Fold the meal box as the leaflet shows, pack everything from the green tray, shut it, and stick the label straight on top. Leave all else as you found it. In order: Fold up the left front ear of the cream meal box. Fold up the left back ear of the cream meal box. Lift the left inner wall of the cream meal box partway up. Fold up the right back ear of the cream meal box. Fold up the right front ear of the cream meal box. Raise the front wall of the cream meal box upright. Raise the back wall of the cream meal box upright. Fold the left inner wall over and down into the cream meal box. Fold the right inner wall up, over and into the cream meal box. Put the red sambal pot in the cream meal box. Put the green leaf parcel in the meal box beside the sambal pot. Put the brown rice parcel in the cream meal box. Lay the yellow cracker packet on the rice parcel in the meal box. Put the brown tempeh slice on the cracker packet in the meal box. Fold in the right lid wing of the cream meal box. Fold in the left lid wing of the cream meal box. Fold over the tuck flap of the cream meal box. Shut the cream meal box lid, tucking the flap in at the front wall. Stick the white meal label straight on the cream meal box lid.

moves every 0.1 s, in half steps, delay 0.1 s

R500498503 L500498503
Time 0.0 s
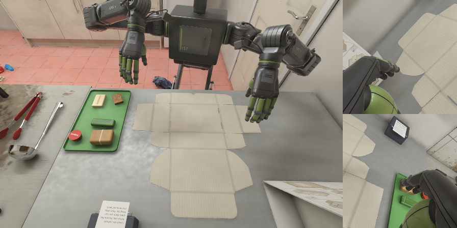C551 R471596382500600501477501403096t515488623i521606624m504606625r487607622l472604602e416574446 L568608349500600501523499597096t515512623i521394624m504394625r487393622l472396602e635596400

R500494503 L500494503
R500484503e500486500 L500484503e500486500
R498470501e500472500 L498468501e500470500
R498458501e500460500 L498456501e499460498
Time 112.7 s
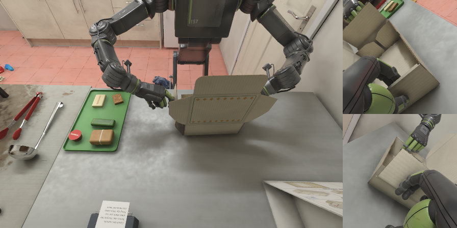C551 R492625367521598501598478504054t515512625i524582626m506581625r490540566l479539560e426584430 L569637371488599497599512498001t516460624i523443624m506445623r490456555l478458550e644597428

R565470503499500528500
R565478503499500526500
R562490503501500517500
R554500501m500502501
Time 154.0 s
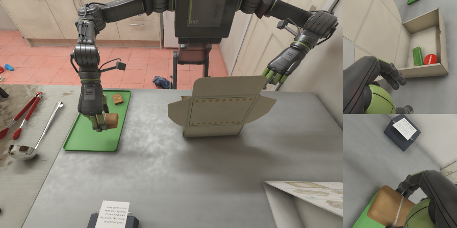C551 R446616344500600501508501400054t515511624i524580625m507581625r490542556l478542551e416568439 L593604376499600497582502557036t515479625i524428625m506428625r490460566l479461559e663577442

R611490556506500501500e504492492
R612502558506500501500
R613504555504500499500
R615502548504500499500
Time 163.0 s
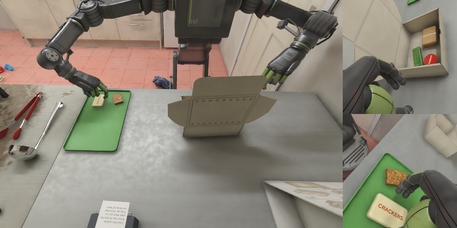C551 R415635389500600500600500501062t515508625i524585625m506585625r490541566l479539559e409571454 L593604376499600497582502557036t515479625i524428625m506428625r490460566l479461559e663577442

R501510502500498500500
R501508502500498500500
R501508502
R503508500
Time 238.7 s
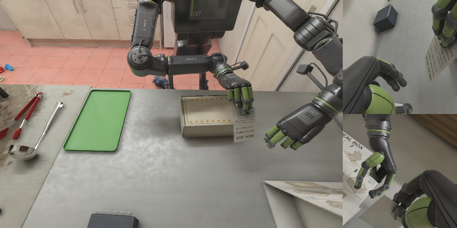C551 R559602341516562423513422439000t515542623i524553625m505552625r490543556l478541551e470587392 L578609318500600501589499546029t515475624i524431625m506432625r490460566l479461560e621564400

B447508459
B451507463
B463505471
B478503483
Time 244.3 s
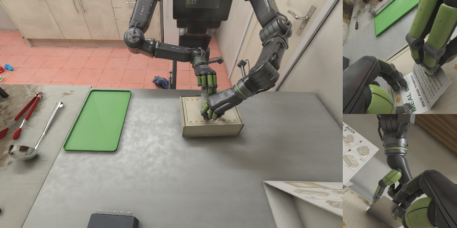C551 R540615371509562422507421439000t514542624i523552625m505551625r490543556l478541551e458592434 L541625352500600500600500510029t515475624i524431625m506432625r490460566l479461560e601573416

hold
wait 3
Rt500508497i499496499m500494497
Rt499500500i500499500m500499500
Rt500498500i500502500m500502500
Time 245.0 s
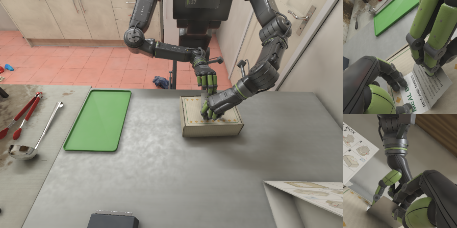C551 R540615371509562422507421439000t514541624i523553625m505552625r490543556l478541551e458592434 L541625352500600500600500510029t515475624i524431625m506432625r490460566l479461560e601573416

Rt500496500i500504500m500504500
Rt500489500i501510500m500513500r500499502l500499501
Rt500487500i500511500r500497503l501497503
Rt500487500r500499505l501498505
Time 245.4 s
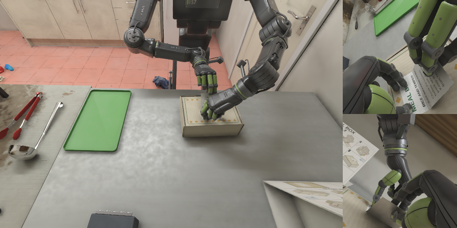C551 R540614371509562422507421439011t515534624i524559625m505560625r490542557l478541552e458592434 L541625352500600499600500510029t515476624i524431625m506432625r490460566l479461560e601573416

Rt500490500m501503500r500499503 Lt499500500
Rt500494500r500501505l500500502
Rr500499505l500501503
Rt500499500
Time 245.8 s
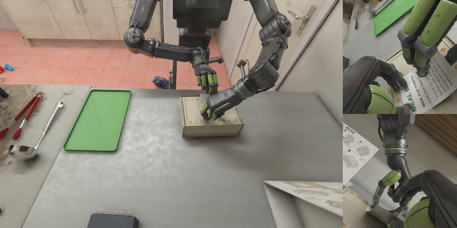C551 R540615371509562422507421439028t515522624i523565625m506565625r490541562l479539556e458592434 L541625352500600500600500510029t515476624i524431625m506432625r490460566l479461560e601573416

Rt500501500r500500502l500500503 Lt498499500
Rt500503500r500500501
Rt500504500
R498502504t499504500
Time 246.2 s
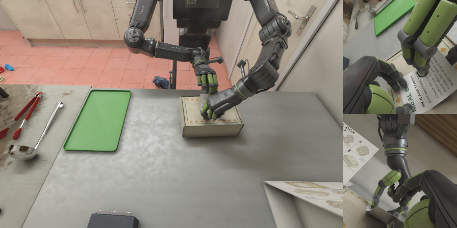C551 R540615371509562422507421439027t515523624i523565625m506565625r490541566l478539559e458592434 L541625352500600500600500510029t515476624i524431625m506432625r490460566l479461560e601573416

R499510508t499503500
R500514513t499502500e501504502
R499516516t499502500
R499514518
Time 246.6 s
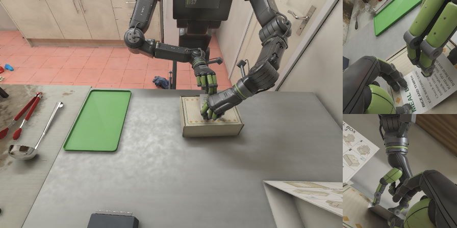C551 R540617373509562422507421439023t515527624i523565625m506565625r490540566l478539559e458593435 L541625352500600500600500510029t515476624i524431625m506432625r490460566l479461560e601573416

R498512524
R497504535t499500500
R497496545 Lt498500501
R490488553e484504509 L502508503t498502501
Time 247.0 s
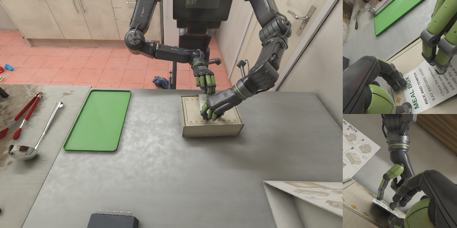C551 R540619377509562422506421439022t515529624i523565625m506565625r490540566l478539559e458595437 L541625352500600500600500510027t515473624i524431625m506432625r490460566l479461560e601573416

R474478555e472496509 L502508503t499502501
R447474546500502500500t500499501e449490516
R420476536500504500500e428482528 Lt500503501
R402476530500506500500e414472536
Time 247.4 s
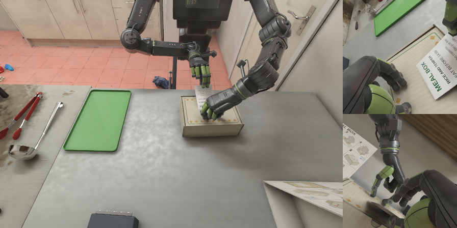C551 R531615389508562422506421438022t514528625i523565625m506565625r490540566l478539559e446594442 L541625352500600499600500510026t514473624i524432625m506432625r490460566l479461560e601573416

R397476526500506500500e410464541 Lt500504500
R420482521e431468535 Lt500504500
R463490511498502501500t500500499
R494496502
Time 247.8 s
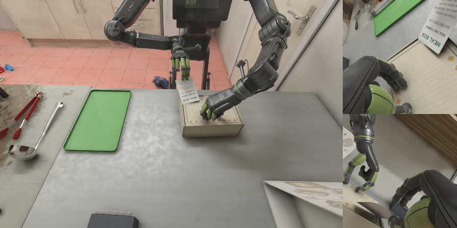C551 R512611394506562421504421439023t514528625i523565625m506565625r490540566l478539559e432588448 L540625352500600499600500510028t514475624i524432625m506432625r490460566l479461560e601573416

L507510502t501503501
hold
Rt501499500
L504510505t500505501
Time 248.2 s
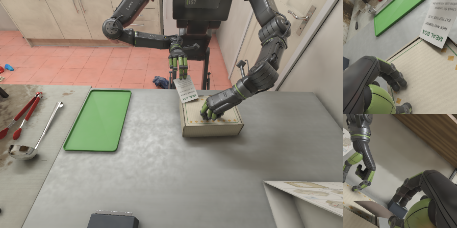C551 R512611394505561421504421439023t515528624i523565625m506565625r490540566l478539559e432588448 L541625352500600499600500510027t515474624i524432625m506432625r490460566l479461560e600573416

R503500500
hold
Lt501505501
Rt500501500
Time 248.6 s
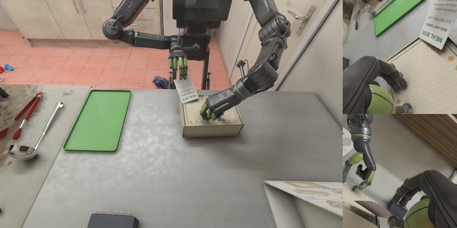C551 R512611393505561421504421439024t515527624i523565625m506565625r490540566l478539559e433588448 L540625352500600499600500510028t515475624i524432625m506432625r490460566l479461560e601573416

hold
L506510505
L505510516
Rt499500500 L505508526
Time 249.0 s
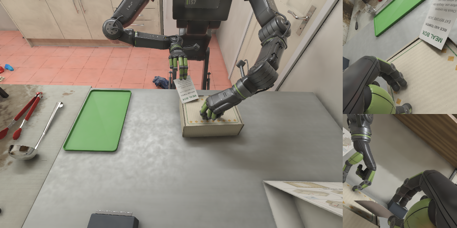C551 R512611393505561421504421439023t515528624i523565625m506565625r490540566l478539559e433588448 L540625352500600499600500510028t514475624i524432625m506432625r490460566l479461560e602573417

L504508535
L504508535t504504501
L503508533t505503501
L501508534t506503501
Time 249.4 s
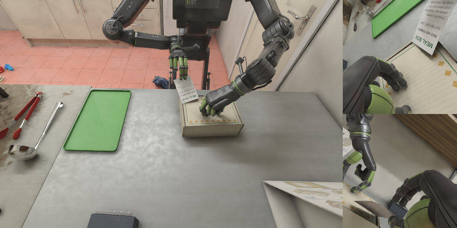C551 R513611393505561421504421439023t515528624i523565625m506565625r490540566l478539559e433588448 L541625358500600499600500510031t512477625i524431625m506432625r490460566l479461560e608576419

L501508534t506502500
L501508534t506501500
L501508534t506499500
L501508534
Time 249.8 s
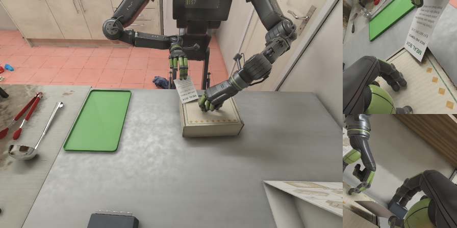C551 R512611393505561421504421439023t515528624i523565625m506565625r490540566l478539559e433588448 L540625364500600499600500510032t515479625i524431625m506432625r490460566l479461560e613578421

L501508534t505498500
L500508536
L501506534t504498500
L500506533
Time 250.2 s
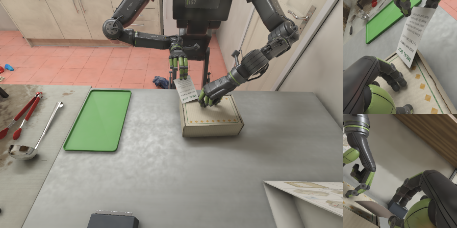C551 R512611393505561421504421439023t515528624i523565625m506565625r490540566l478539559e433588448 L540625369500600499600500510030t516477624i524431625m506432625r490460566l479461560e616580423

Rt501500500 L500508523t502499500
hold
hold
hold
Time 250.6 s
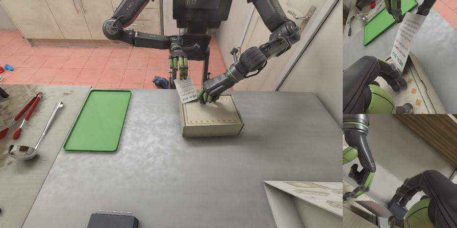C551 R513611393505561421504421439023t515528624i523565625m506565625r490540566l478539559e433588448 L540625373500600499600500510029t516475624i524431625m506432625r490460566l479461560e618581424

L501490504t501507500i500493500m500493500
Rt500500501 L504474505t501515500i500487500m500487500
L511456501500496500500t499513500
L524450499500492500500t498507500
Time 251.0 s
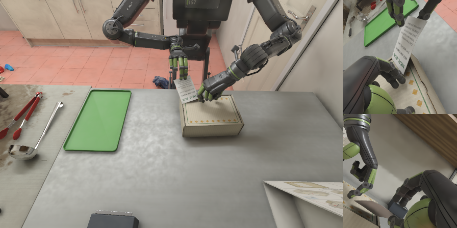C551 R512611393505561421504421439023t515527625i523565625m506565625r490540566l478539559e433588448 L541621374500600500599500511051t517487624i524420625m506420625r490460566l479461560e619579424

L548448496500484500500t498501500
Rt499500499 L568452493500478500500
L578454490500476500500
L578456490500476500500
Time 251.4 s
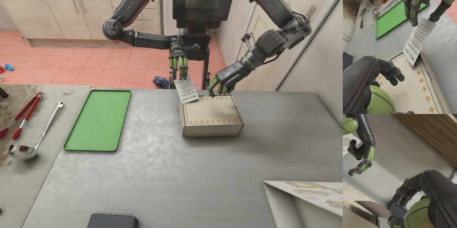C551 R512611393505561421504421439023t515528625i523565625m506565625r490540566l478539559e433588448 L552612372500600500597500523055t516488624i524419625m506419625r490460566l479461560e627576426

L578456490500474500500
L571458491500476500500
L545472496500486500500
hold
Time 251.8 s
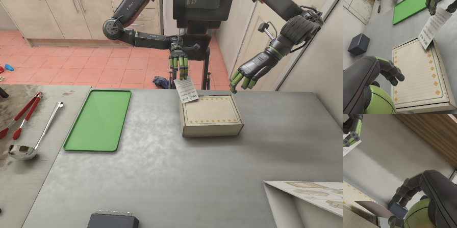C551 R513611393505561421504421439023t515527624i523565625m506565625r490540566l478539559e433588448 L568603370500600500592500540054t515488624i524419625m506419625r490460566l479461560e639571432

hold
hold
hold
Rt500505500i500497500m500495500
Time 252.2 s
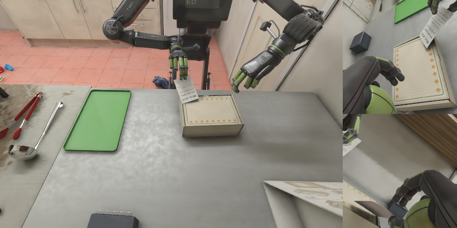C551 R513611393505561421504421439023t515527624i523565625m506565625r490540566l478539559e433588448 L568603369500600500592500540054t515488624i524419625m506419625r490460566l479461560e639571432

hold
Ri500497500m500495500
Rt500504500i500497500m500495500
Rt500504500i500497500m500495500
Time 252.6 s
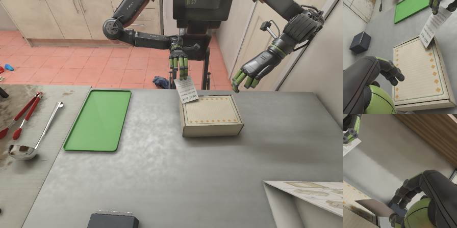C551 R513611393505561421504421439014t515532624i523562625m506560625r490540566l478539559e433588448 L568603370500600500592500540054t515488624i524419625m506419625r490460566l479461560e639571432

Rt500504500i500497500m500495500
Rt500504500i500497500m500495500
R500498503t500504500i500496500m500495500
Rt500504500m500496500
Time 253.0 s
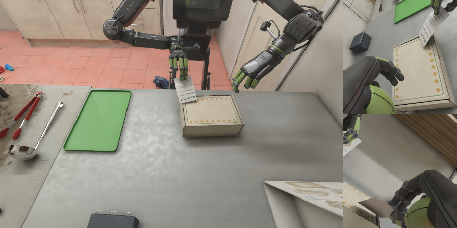C551 R513611393505561421504421439004t515537624i524558625m506554626r490540566l478539559e433588448 L568603370500600500592500540054t515488624i524419625m506419625r490460566l479461560e639571432

Rt500504500i500496500
Rt500499500i500496501
hold
Rt500503499i500499499m500498499
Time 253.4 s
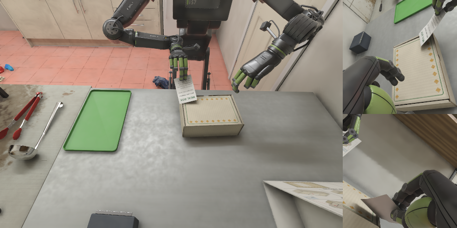C551 R513611393505561421504421439000t515538625i524554626m506551626r490540566l478539559e433588448 L568603370500600500592500540054t515488624i524419625m506419625r490460566l479461560e639571432

Rt501512497i499497498m499495498r500500499l501500499
Rt502519493i498494496m499492495r500500497l501500497
Rt502522491i498490495m499489493
Ri498490496r500500497l501500497
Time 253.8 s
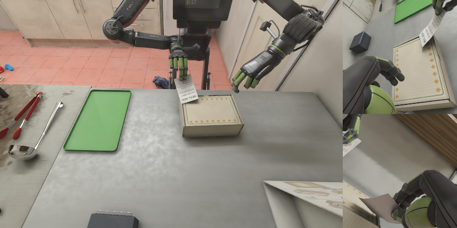C551 R513611393505561421504421439000t515541624i523553625m507551625r490540564l479539557e433588448 L568603370500600500592500540054t515488624i524419625m506419625r490460566l479461560e639571432

Rt502520492m498488494r500500497l501501498
Rl501501498
Rr500500497l500500498
Rl500500498
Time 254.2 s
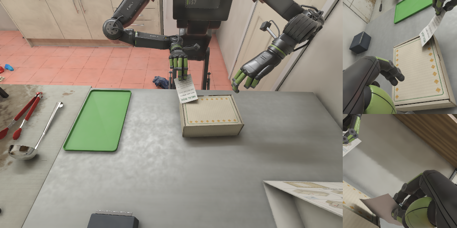C551 R513611393505561421504421439000t515541624i523553625m502549625r490540560l479540554e433588448 L568603370500600500592500540054t515488624i524419625m506419625r490460566l479461560e639571432

Rr500501497l500500498
hold
hold
R498498504m503490494r499501498l500501499
hold
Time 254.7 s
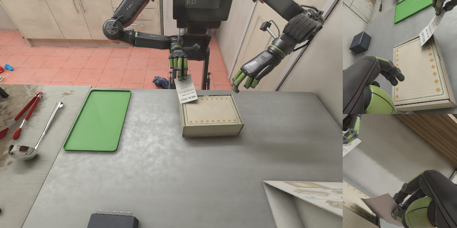C551 R513611393505561421504421439000t515541624i523553625m502549625r490541558l479540552e433588448 L568603370500600500592500540054t515488624i524419625m506419625r490460566l479461560e639571432

hold
Rt501520492m503489494r500501499l500501499
hold
R505488496500502503500 L491504484500502500500t500487500i500512500m500511500
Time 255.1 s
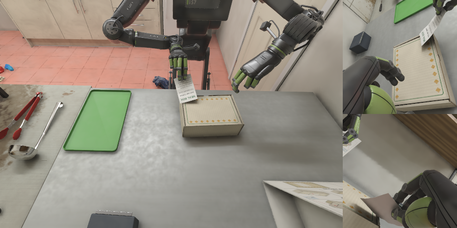C551 R512611394505561421504421439000t515541624i523553625m503549625r490542556l478541551e432588448 L568603370500600500592500540054t515488624i524419625m506419625r490460566l479461560e639571432

R516470488499502508500m498491495r500501500 L473514455500510500500
R532468476498502514500 L460522435500514500500t500497500i500504500m500504500e430496451
R544484462498502517500 L457524427500516500500t500491498i500503499m500504499r500500499l500500499e418490449
R555498453497502515500t499520492m500490494 L458524426498516501500t500497500i500502500m500503500r500501500l501500500
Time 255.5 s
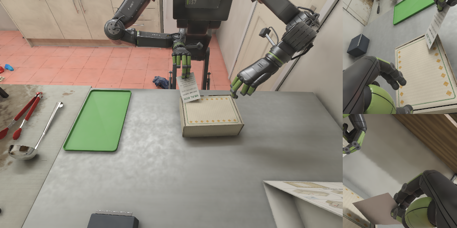C551 R517606390499561421509421439000t515542624i523553625m505550626r490543556l478542551e439588442 L562607359500600501594500533036t515479624i524428625m506427625r490460566l479461560e625570423

R559504452497502515500e566504457 L458524429498514501500t500489498i499506499m500506499r500500499l500500499
R560504454497502515500e568502461 L467516447497512500500t502479494i499512498m500511497r500500497l500500497
R558504453497502515500e567500466 L483506478t500497499i500501500m500502500r500499500l500500499
R558504453498502514500e568500471 Lt499509502i501496501m500497501r500500501l500500501
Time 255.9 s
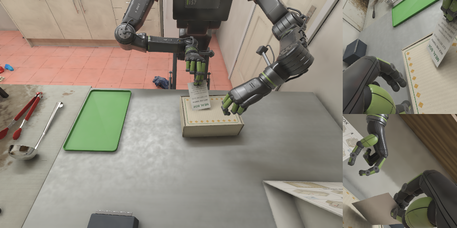C551 R528608380492559420517421440000t516541624i524553625m508550625r490543556l478542551e450589435 L555611346500600501597500524017t516466622i523435624m506434624r490460565l479461558e610568416

R559506452498502514500e568498473 Li501494502m500494502
R546504465497502510500e554498481
R521500484
hold
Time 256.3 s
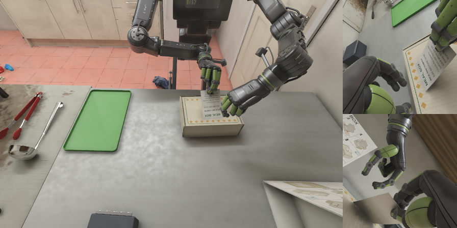C551 R540609370484556419523422441000t516541624i524553625m508550625r490543556l478542551e465589430 L555612345500600500597500523029t515475624i524431626m506431625r490460566l478461559e609567416

hold
R497498502
hold
R500500503
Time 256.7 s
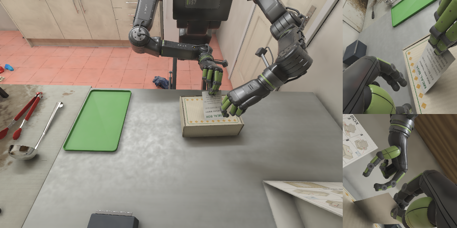C551 R540609370485557419523422441000t516541624i524553625m508550625r490543556l478542551e465589430 L554612346500600500597500523029t515475624i524431626m506431625r490460566l478461559e609568416

R498508507498506501500
R497516512498510501500
R498522514500508500500
R498524514
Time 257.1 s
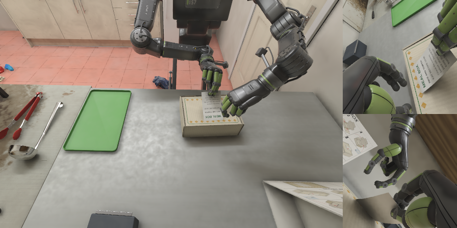C551 R540611371481556419521422441000t516541624i524553625m508550625r490543556l478542551e467590431 L555612345500600500597500523029t515475624i524431626m506431625r490460566l478461559e609568416

R499516511t499520491i498492497
hold
hold
hold
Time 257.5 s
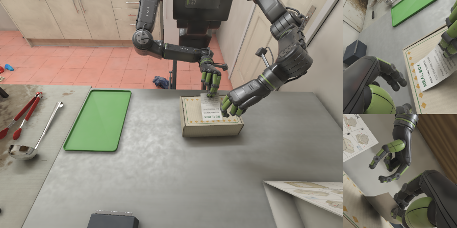C551 R540615372480556420520422440000t516542624i523553625m508550625r490543556l478542551e468593432 L554612346500600500597500523029t515475624i524431626m506431625r490460566l478461559e609568416

L477510513500508500500
L457522523500514500500
L448526527500518500500
L451526525500516500500
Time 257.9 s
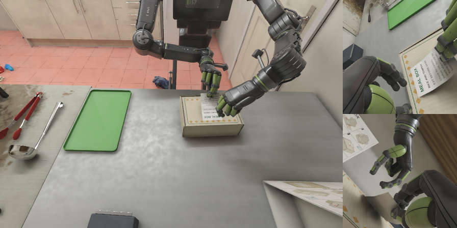C551 R540615372480556420520422440000t516542624i523553625m508550625r490543556l478542551e468593432 L549615348500600500599500517029t515475624i524431626m506431625r490460566l478461559e605570416

L465528520500510500500
L480530513500504500500
L489530509500502500500
L490526507
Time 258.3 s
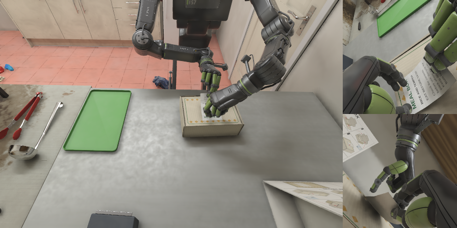C551 R539615372480556420520422440000t516542624i523553625m508550625r490543556l478542551e468593432 L542622351500600500600500510029t515475624i524431626m506431625r490460566l478461559e602573416

L494514505
Rt498520491m497489493
hold
hold
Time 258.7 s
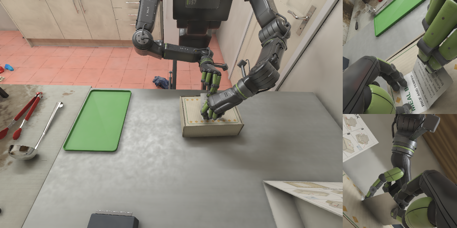C551 R540615372480556420520422440000t516542624i523553625m508550625r490543556l478542551e468593432 L541625352500600500600500510029t515475624i524431626m506431625r490460566l478461559e601574417

L501500504
L501504504
L500506503
L500506503
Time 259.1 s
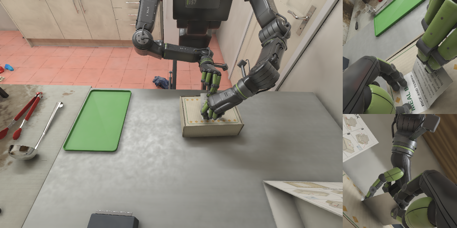C551 R540615372480556420520422440000t516542624i523553625m508550625r490543556l478542551e468593432 L541625352500600500600500510029t515475624i524431626m506431625r490460566l478461559e601574417

L500508503t500501501
hold
Ri499493497
hold
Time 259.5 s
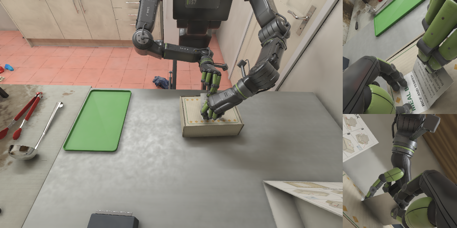C551 R540615372480556420520422440000t516542624i524553625m508550625r490543556l478542551e468593432 L541625352500600500600500510029t515475625i524431626m506431625r490460566l478461559e600574417

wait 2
Rt499510496i499497499m498494497
Rt500499500i499500500m500499500
Rt500498500i500502500m500502500
Rt499496500i500504500m501504500
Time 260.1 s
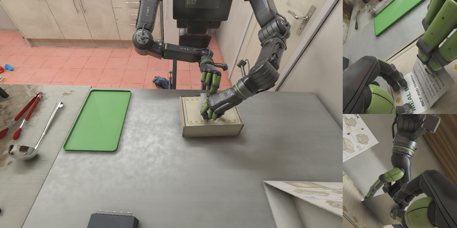C551 R540615372480556420520422440000t517540624i524554625m508551626r490543556l478542551e468593432 L541625352500600500600500510029t515475625i524431626m506431625r490460566l478461559e600574417

R498498501t499490500i501511501m501512499r500499502l500499501
Rt498486499i500510500m500515499r500500504l501497503
Rt498486499m498511500r500499504l501498505 Lt499501500
Rt497489500r500497504
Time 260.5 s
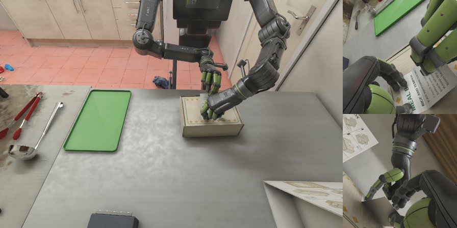C551 R540615372480556420520422440022t517527624i524564625m508565624r490542560l479539554e468593432 L541625352500600500600500510029t515475625i524431626m506431625r490460566l478461559e600574417

Rt496493500r500497504l500500502
Rr500499505l500500503
Rt495498500
Rt495500500r500500502l500500503
